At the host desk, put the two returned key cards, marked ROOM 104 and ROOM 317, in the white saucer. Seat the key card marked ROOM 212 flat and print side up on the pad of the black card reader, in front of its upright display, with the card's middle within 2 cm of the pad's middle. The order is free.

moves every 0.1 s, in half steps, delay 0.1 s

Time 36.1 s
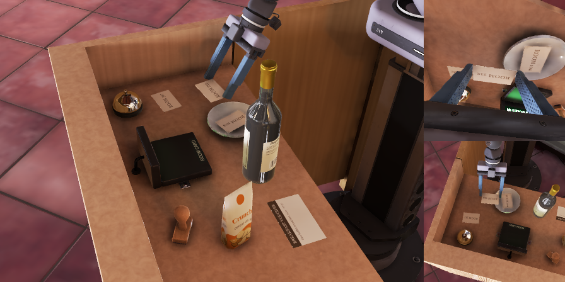C542 R503699510455585473552500414085e575573531

R449498409500486500500
R452502405500486500500
R455506403499486498500
R460508402499486498500
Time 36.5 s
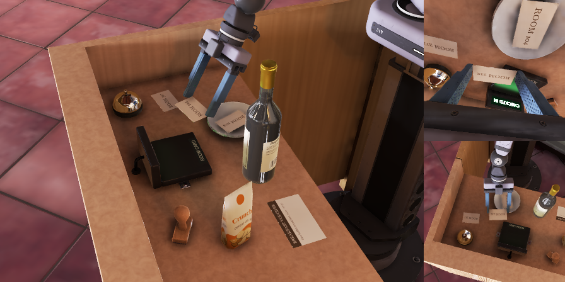C542 R492699491458585468561500420085e571579522

R470512403500486500500
R477518408500486500500
R486524421500490500500
R492526439500492500500
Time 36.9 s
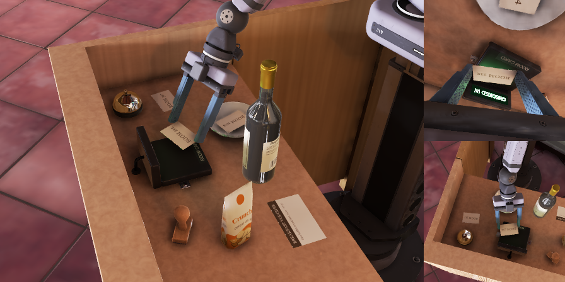C542 R486702470463586465569500427085e566588512

R497526462500494500500
R499522479498496501500
R500514493498498501500
hold
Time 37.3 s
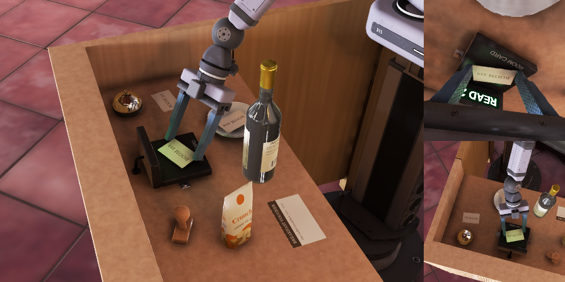C542 R485707463464586463571500430085e564595508

hold
R500500500500500500507
hold
hold
